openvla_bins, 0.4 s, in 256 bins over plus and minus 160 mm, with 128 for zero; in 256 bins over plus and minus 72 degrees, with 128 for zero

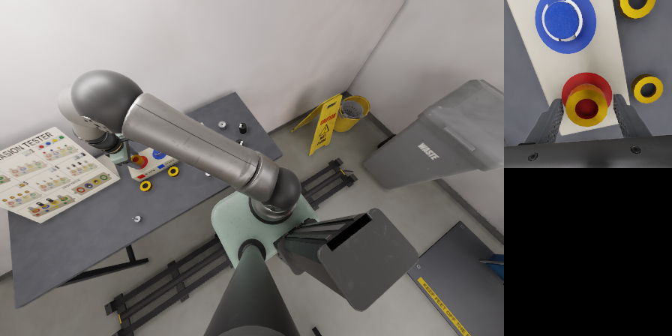R -506 -34 733, 0 37 93, 38 86 -34, 60. Base. Camera 754, 0 -37 -93

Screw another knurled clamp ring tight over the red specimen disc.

128 128 128 128 98 54 138 128 128 128
